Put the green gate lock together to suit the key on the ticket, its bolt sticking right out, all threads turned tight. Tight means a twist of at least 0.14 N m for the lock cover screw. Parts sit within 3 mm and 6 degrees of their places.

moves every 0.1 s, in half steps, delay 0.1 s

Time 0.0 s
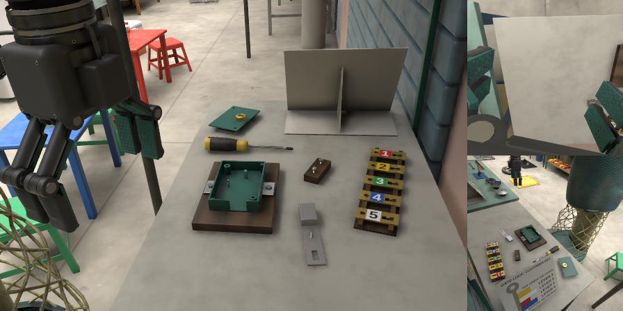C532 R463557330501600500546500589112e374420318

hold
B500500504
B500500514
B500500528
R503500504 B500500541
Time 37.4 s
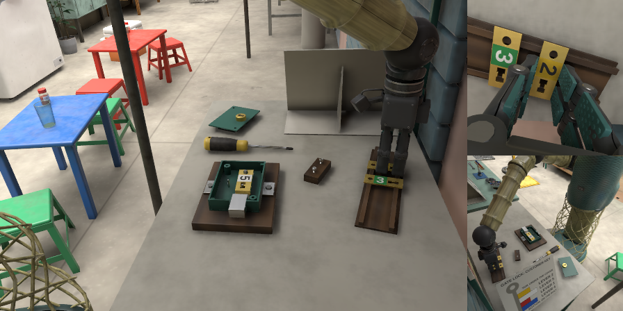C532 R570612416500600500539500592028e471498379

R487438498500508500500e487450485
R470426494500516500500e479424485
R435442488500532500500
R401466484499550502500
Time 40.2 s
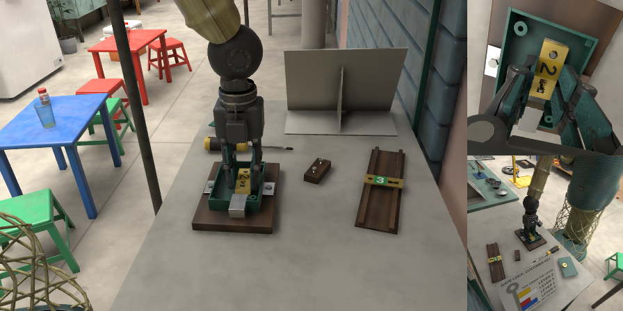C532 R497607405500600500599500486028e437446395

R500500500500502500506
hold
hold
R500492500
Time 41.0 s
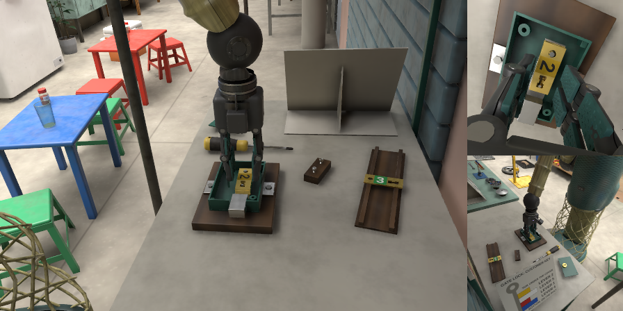C532 R497601407500600500600500492034e435444395

R498478553500426500500e504492473
R499496560502414501503e519504471
R501500561502410501500e521512477
R498500562500412500500e522514478
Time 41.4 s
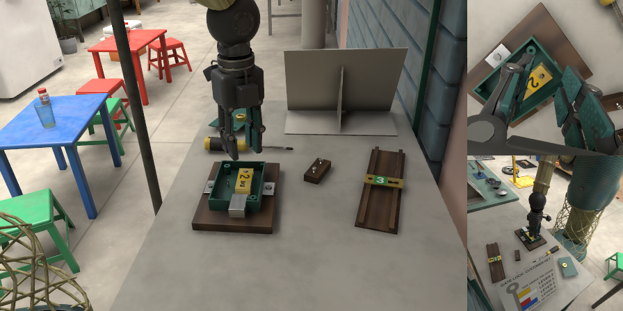C532 R498597420500600500583500556037e435441389

R496500563500412500500e526518479
R500500563502410501500
R499500560502412501500
R498500562502412501504
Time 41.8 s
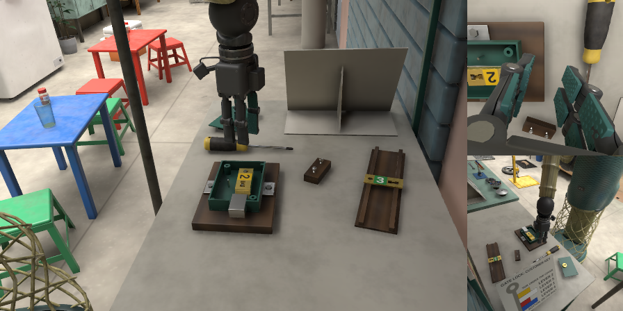C532 R498597432500600500537500593037e439444386

R498500562502412501500
R498500562502410501500
R499502560502412501500e537536480
R499500560503412499500e536540482
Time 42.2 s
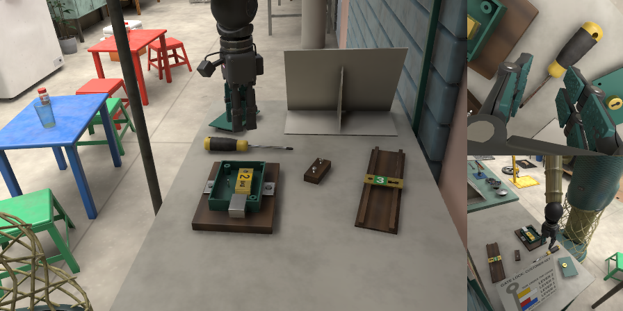C532 R498597446499600499469500595041e446451383

R498500562503412499500e536544487
R497500564502410501500e535546493
R500500563502410501500e533548496
R499500560503412499503e531550500
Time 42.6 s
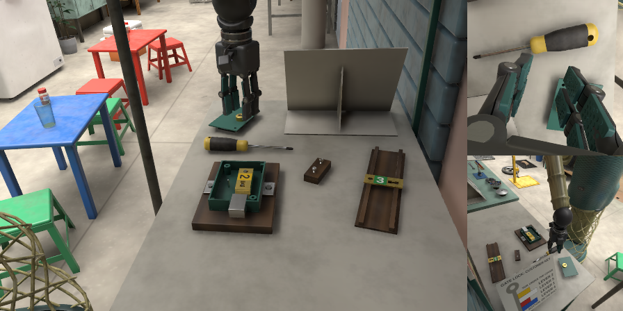C532 R498596460499600500416500554041e454460380

R497500561503412499500e528550503
R497500561500412500500e527552509
R498502562500412500500
R500510554503424499500
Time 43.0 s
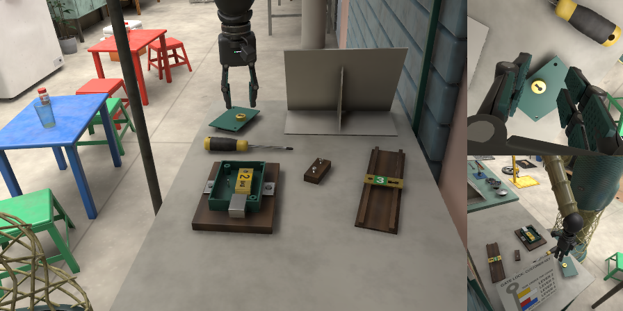C532 R498596473500600499401500489044e460472380

R497524541503442499500
R499532524502464501500
R500532509500484500500
R499522502
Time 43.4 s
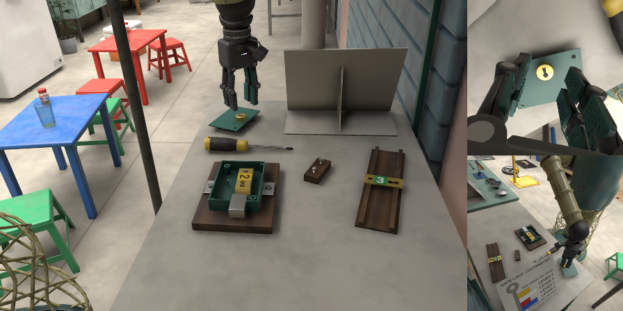C532 R499602481499600500412499452044e464481384

hold
hold
hold
hold
R497512501e505512498
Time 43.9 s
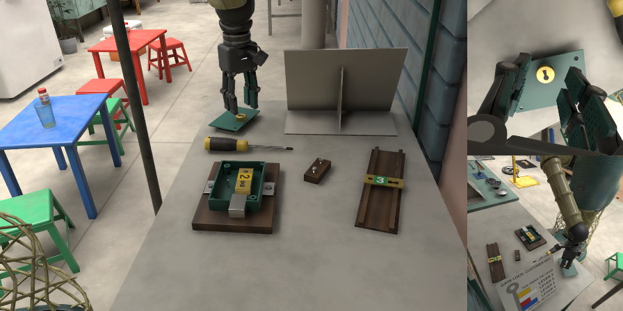C532 R498604481500600500412500452044e464483385

R496526503
R496536503
R497534501
R498520499
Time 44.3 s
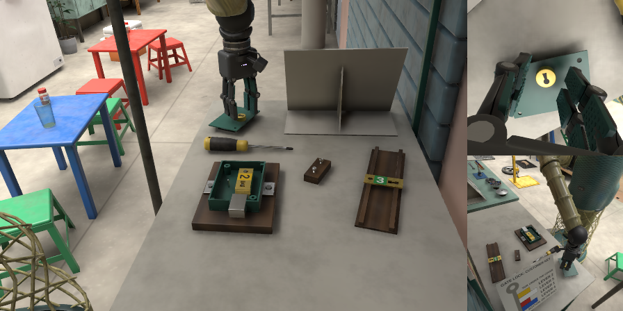C532 R498609481500600500412500452044e465486386

hold
hold
R500500500500502500471
hold
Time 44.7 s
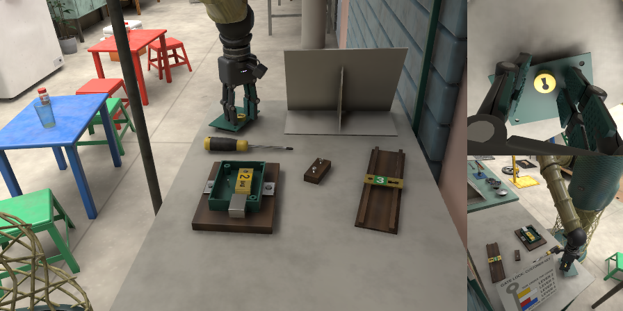C532 R498611481500600500412500452044e465487387

hold
hold
hold
hold
R499484502
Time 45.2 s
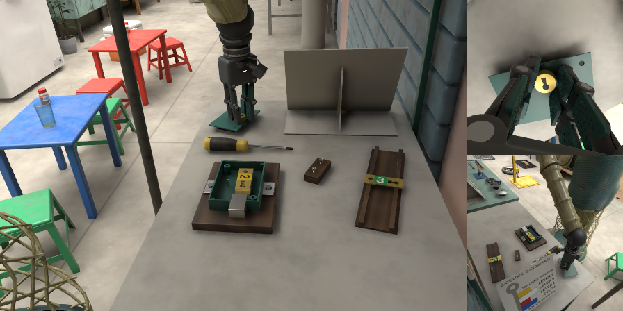C532 R498611481500600500412500453023e465487387

R501462498500502500500
R500438487500516500500
R496428467502534501500e486442462
R495444444502558501500e483434454
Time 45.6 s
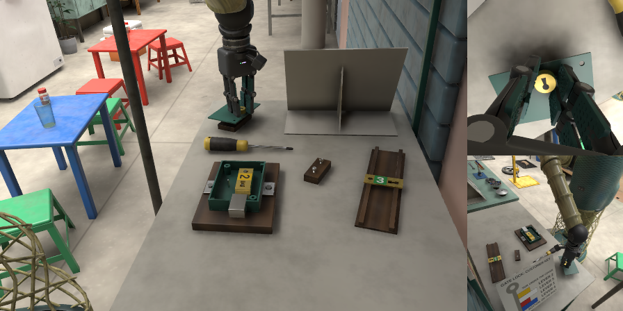C532 R498602479500600500408500461023e463478383

R494472423502580501500e477432457
R493490416502590501500e472434466
R493496416499590502500e469436473
R494496414500590500500e464438482
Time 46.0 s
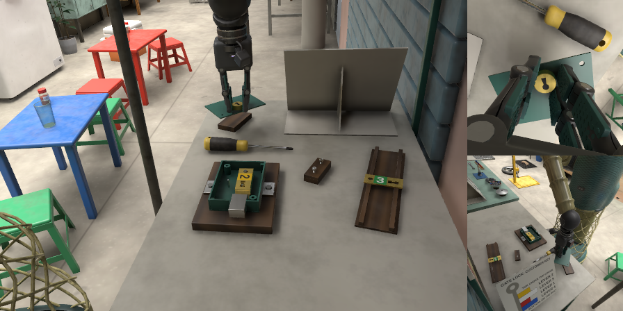C532 R496597463501600502402500520023e456463375

R494498414500592500500e459438488
R493496416500592500500e457440497
R493496416501590498500e455442505
R493496416499590497500e454446513
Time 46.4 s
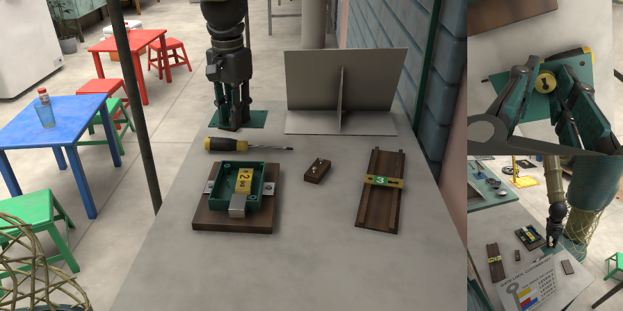C532 R494596446502600502431499573023e450453374

R493496416498590499500
R493496416498590499500
R493498416499592497500
R493498416499590497500
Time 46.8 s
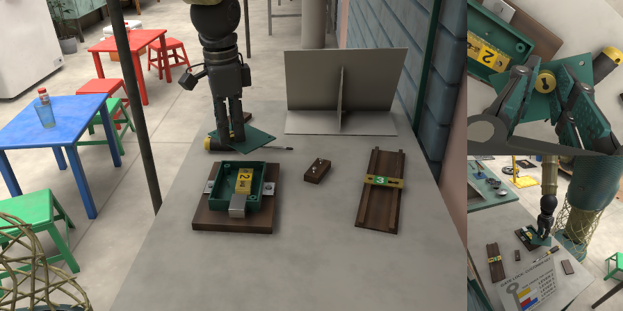C532 R492596425504600500503500600023e437440378

R494498419496586498500
R495506433496572498500e479488523
R496516453498552499500e496500518
R496524476498526499500e505510518
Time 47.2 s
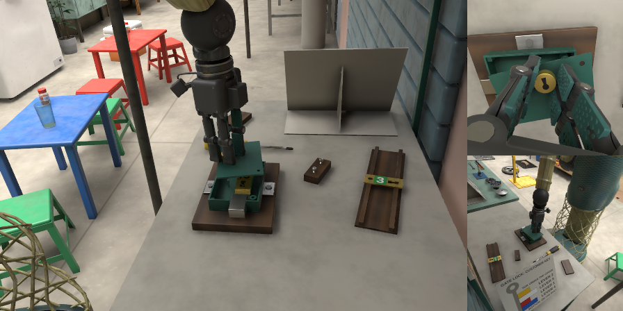C532 R490597410505600497555500584023e433437382

R499524493498508499500e509514513
R498514499e506510510
Re501502503
hold
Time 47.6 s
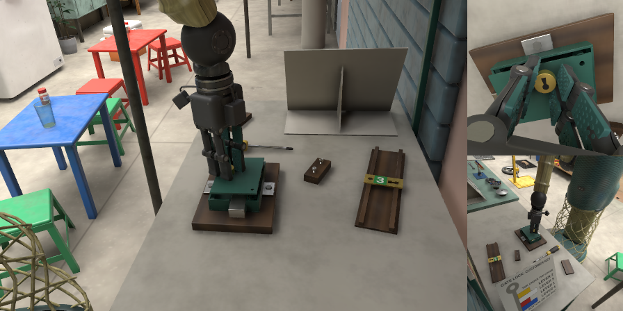C532 R490602407504600496565500576023e435439385

hold
R501502503501498498500
R501506503
R499508502499500497500
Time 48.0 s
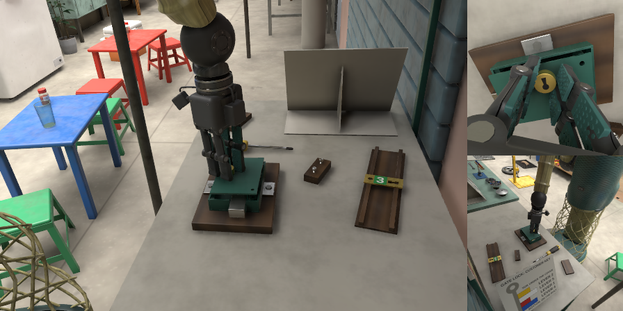C532 R490602407505600496564500577023e435439385

R499506502
R499504502
R501500503
R501502503504500500500
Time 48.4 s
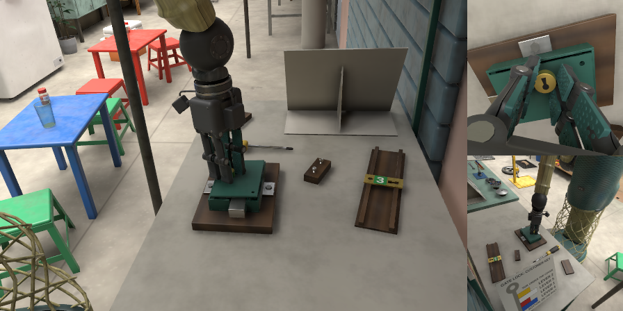C532 R490604407506600496564500577023e435441387

R499502502507500499500
R497502501505500498500
R495500502
R495500502500500504500
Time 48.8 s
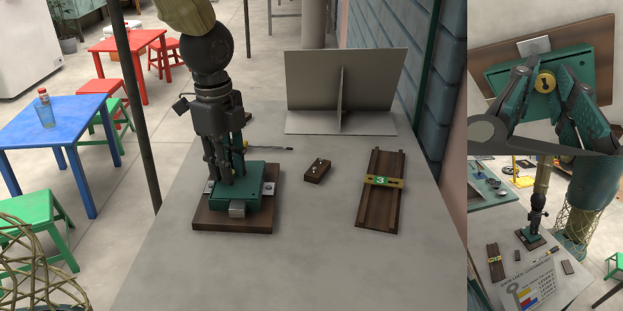C532 R490604407507600499564496577023e436441383

R500500500502500510500
R503502499503500508500
hold
R500500500
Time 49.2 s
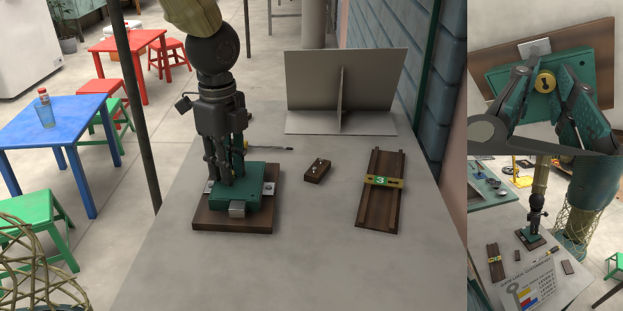C532 R490605407501600500564499577023e439442379

hold
hold
R500502500500500500511
hold
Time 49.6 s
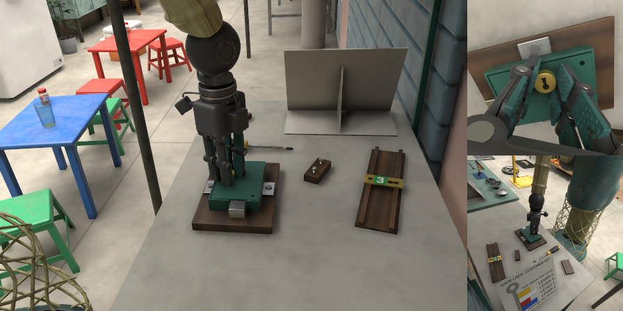C532 R490605407502600500564499577023e439442379

hold
hold
R498492499
R498478499
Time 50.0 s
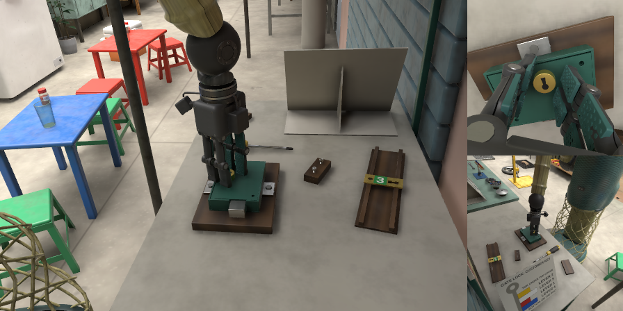C532 R490605407502600500564499577034e439442379

R515466505500498500500
R540460513
R571470524501496503496
R598488536501492503500
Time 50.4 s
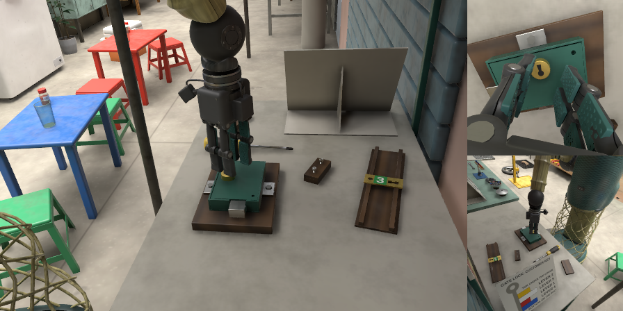C532 R494598408502600500563499577034e437440377

R615500539500492500493
R616502540500492500500e552562503
R615500539500492500497e553566502
R615500537501492498500e552570508
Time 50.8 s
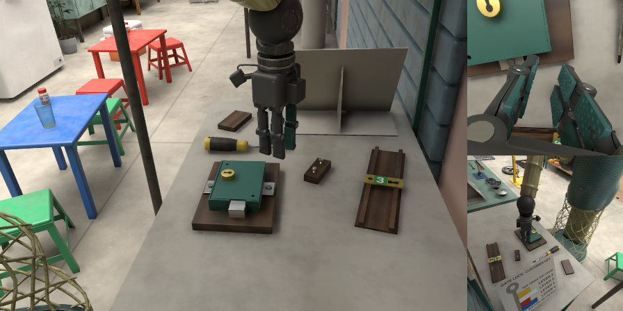C532 R517597416500600500559500581027e447450377

R599510534501494498500
R568526525501496498500
R538534514
R513532504
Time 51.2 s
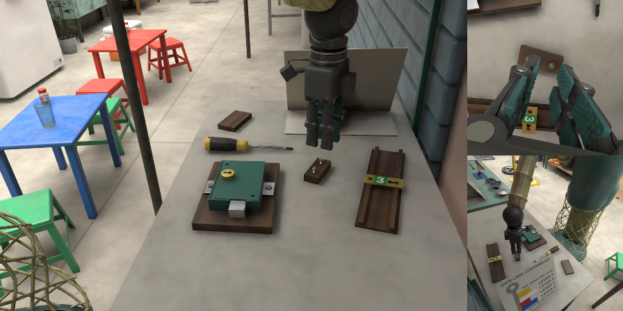C532 R538599422499600500555501583024e457465379

R502522501
hold
hold
hold
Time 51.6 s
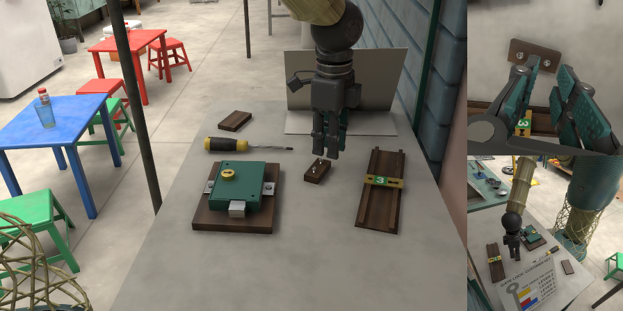C532 R540604422500600500555500584024e459469380

hold
R498510499
R496522498
R498530499
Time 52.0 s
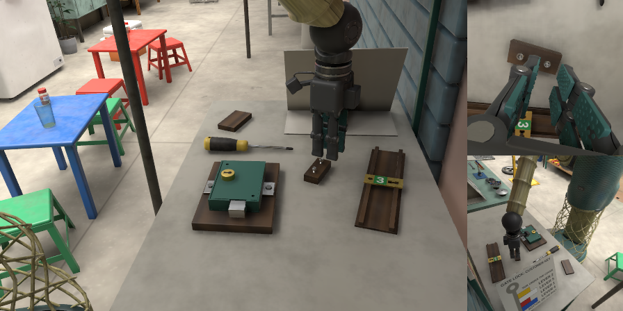C532 R540606422500600500555500584024e460471380

R500528500
R497518501
hold
hold
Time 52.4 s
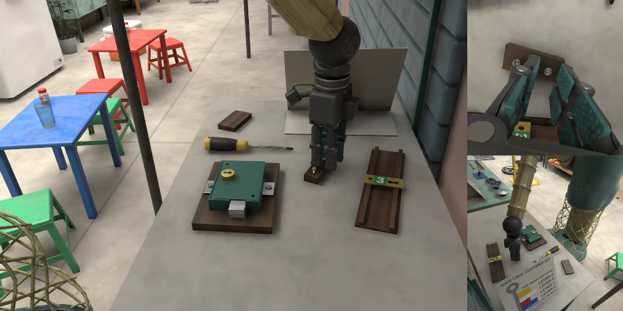C532 R540611422500600500555500584024e461473381

R501498498500500500476
hold
R500500500
hold
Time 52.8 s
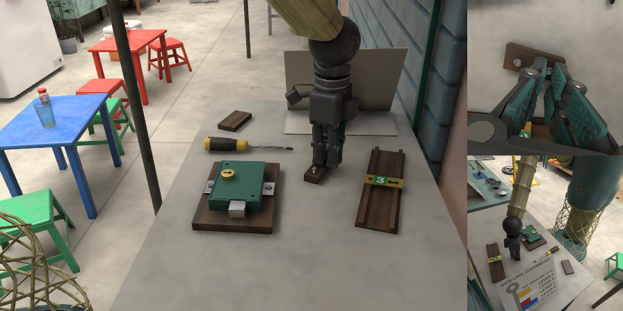C532 R540610422500600500555500584008e461473381

hold
hold
R500486500
R500470500500498500500
R493446501500484500500
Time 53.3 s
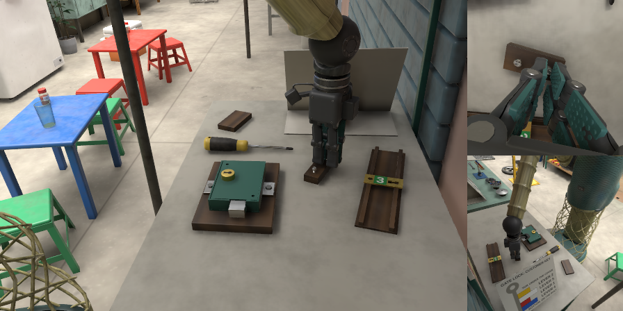C532 R540609422500600500555500584008e460472381

R483432498500464500500e484458465
R475446496500440500500e489464450
R467474495499420502500e498480445
R462492495499412502500
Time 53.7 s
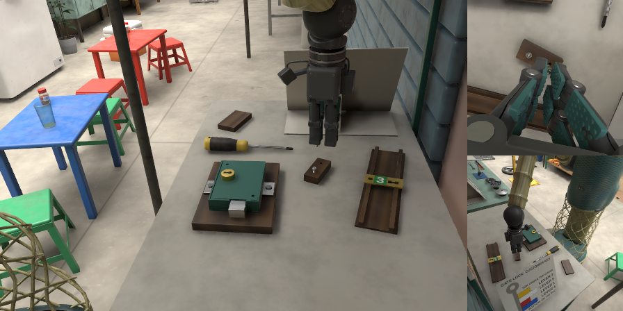C532 R536597422501600500522500597008e457463371

R464498496502412501500
R462496495502412501500
R462498495500412500500
R462498495500410500500e509506442
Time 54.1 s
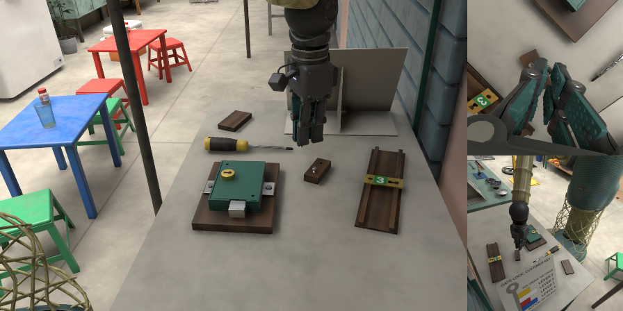C532 R528596421500600500464500593008e457462362

R462500496501410503500e511512438
R462500495501412503500e508512444
R462500495500412500500e505512449
R463498497500412500500
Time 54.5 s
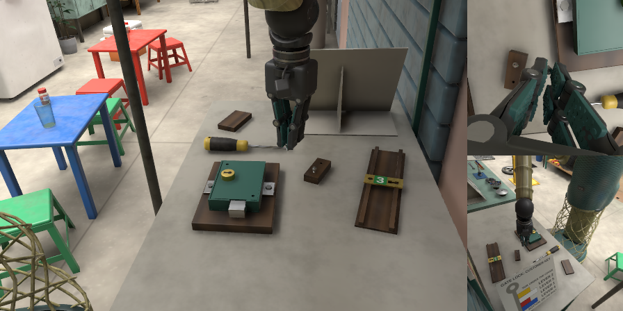C532 R520596420500600500413500550008e459464350

R463498497502412501500
R462500495502412501500
R463500493500410500500e506520452
R462498495499410502500e506522452
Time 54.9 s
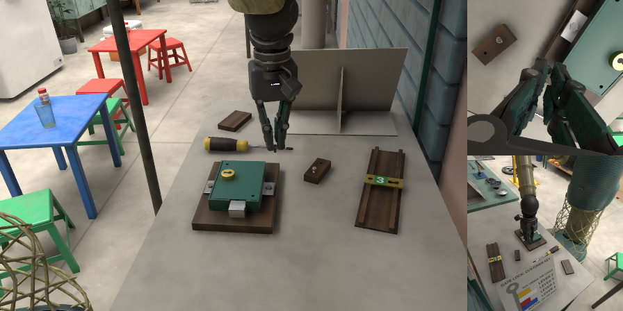C532 R512596419500600500401500484008e459466340

R462498496501412503500e506522456
R463498497502412501500e504520460
R464498496500412500500e503520463
R462498496500410500500e503520463
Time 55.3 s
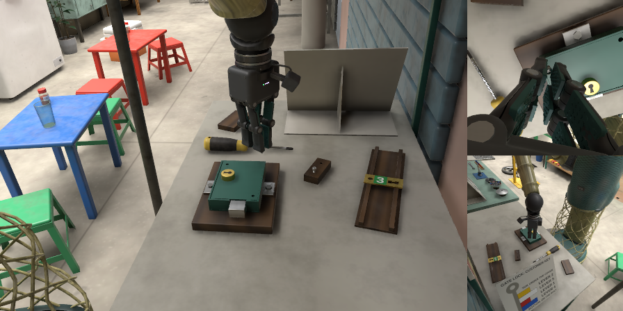C532 R504596419500600500433500425008e460471330

R462500495502410501500e502520465
R462500495501412503500e503520468
R462500496501412503500e503522468
R464498496500412500500e501518471
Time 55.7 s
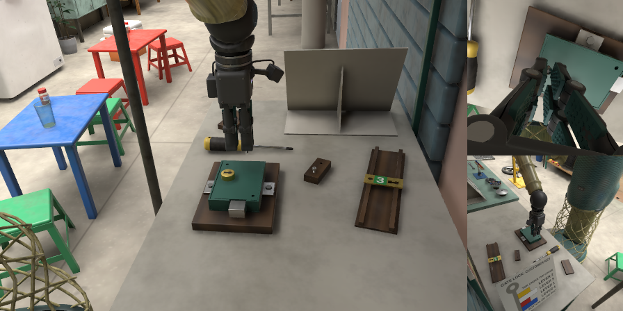C532 R494595418500600500504500400008e460476321

R464500496500416500500e502518474
R470508498502430501500e504520482
R479518496500450500500e505520489
R487526498500472500500e507518499
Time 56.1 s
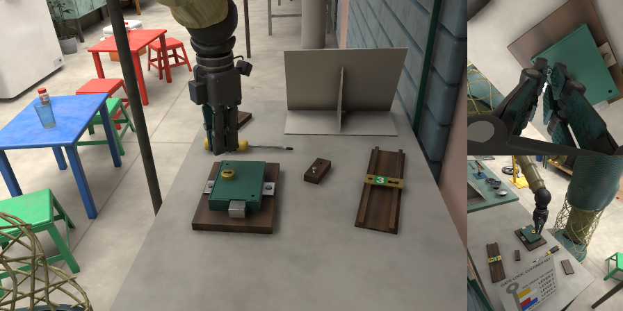C532 R487597417500600500558500419008e461480317

R496524500e506514505
R499514502
R502504501500500500500
R500500500
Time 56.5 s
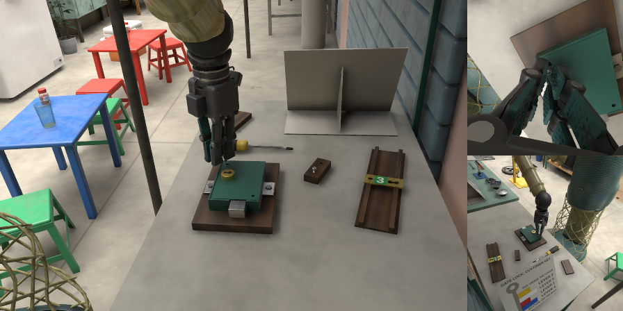C532 R486601417500600500564500423008e462482317

hold
R500500500
R504500500
R506504501
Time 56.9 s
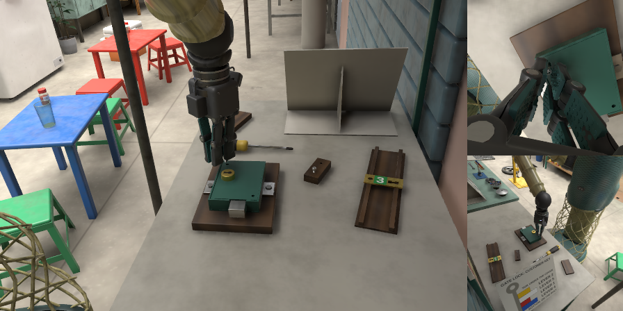C532 R487601417500600500564500424008e462482317

R504510502
R500514500
R500510500
hold
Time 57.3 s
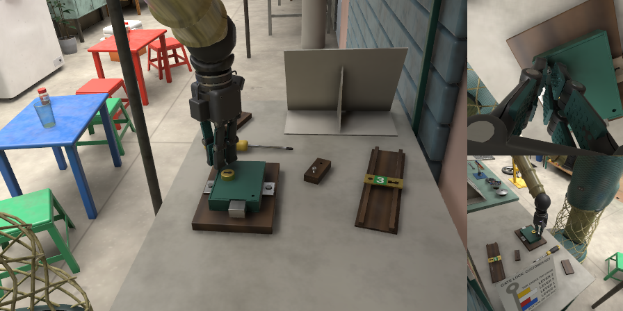C532 R487603417500600500564500423008e462483318

hold
R500506500
R500510500
hold
hold
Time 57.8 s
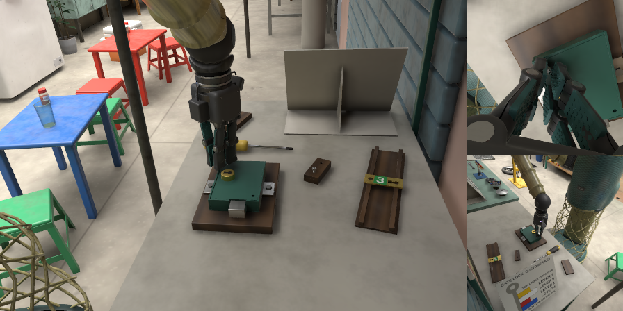C532 R487603417501600500564500423008e462483318

R500508500
R500504500
hold
R503504499
R502504501
hold
R501504503
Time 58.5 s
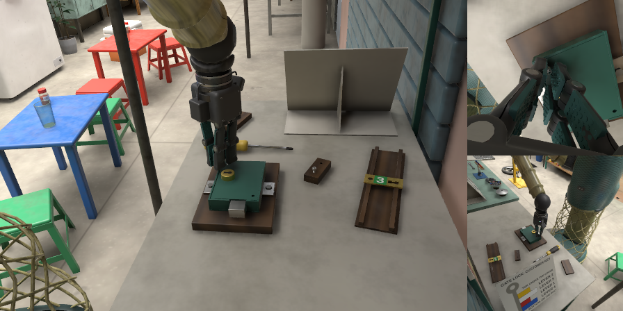C532 R487603417500600500564500423008e462483318

R498504504
hold
R496504500
R496504498
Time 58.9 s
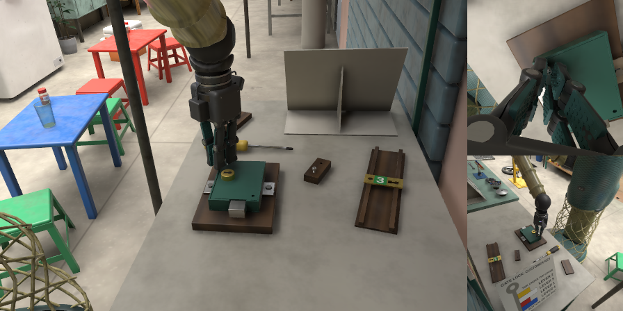C532 R487603417501600500564500423008e462483318

R497504496
R500504496
R504502497
hold
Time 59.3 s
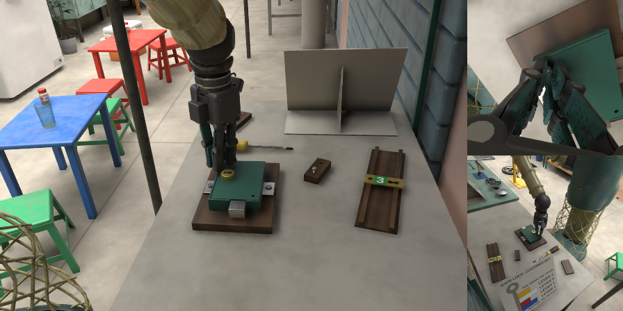C532 R487604417500600500565500424008e462483318

R504498500
R504498502
R502500501
R502502501
R502504501
R502504501
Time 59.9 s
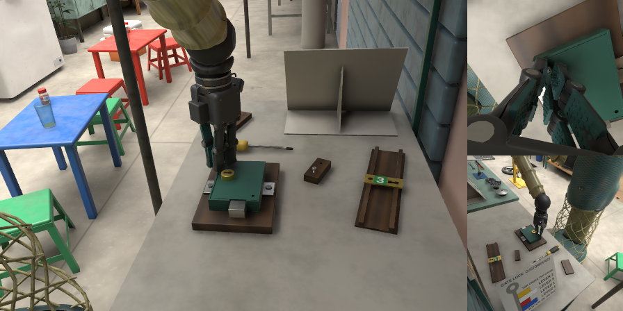C532 R487604417500600500564500424008e463483318

hold
hold
R500502504498542499500e502496510
R498502508498586499500
R499504511498602499500e496474530
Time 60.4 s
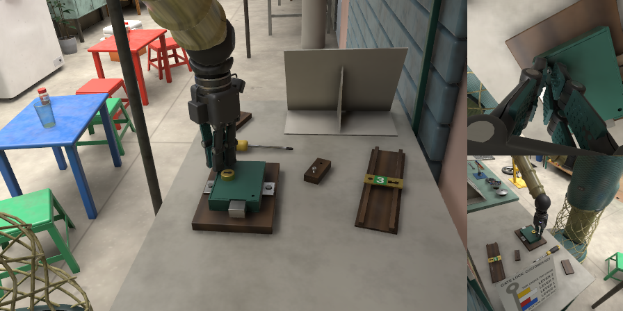C532 R487604417500600500554500416008e463483319

R501504512498602499500e496474531
R504504511500604500500e495470533
R505504512500606500500e493468537
R506504510498608499500e491466540
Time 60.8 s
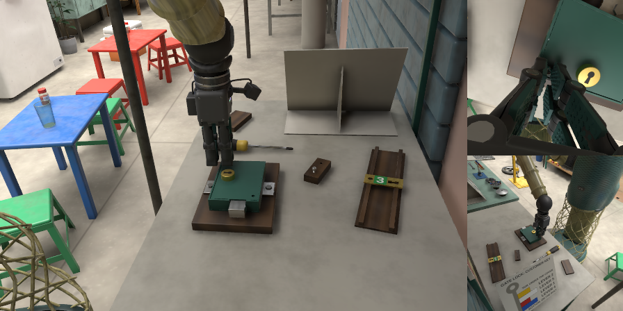C532 R486604420499600500480500402008e462476326

R509504509498608499500e489464544
R510504507498608499500e488464546
R511504505498608499500e487464549
R512504504498606499500e486462551
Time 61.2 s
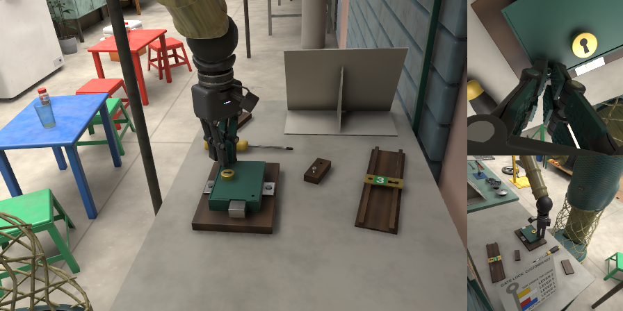C532 R488604421499600500415499447008e460469335

R512504504499606497500e483462552
R513504502497608496500e481460555
R512504499498608499500
R511502496498608499500
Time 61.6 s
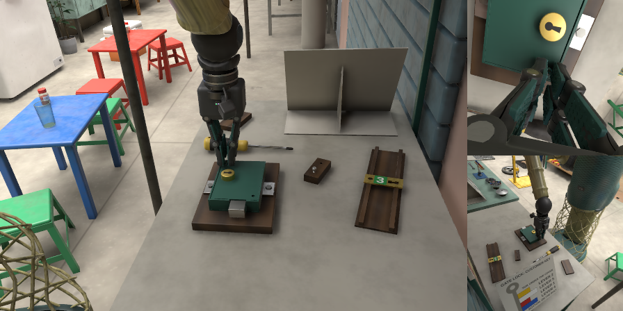C532 R490604422500600500406500535008e456459348

R510502494499606497500
R508502493499608497500e470464565
R506504492498608499500e470468565
R504504491498606499500e469470572
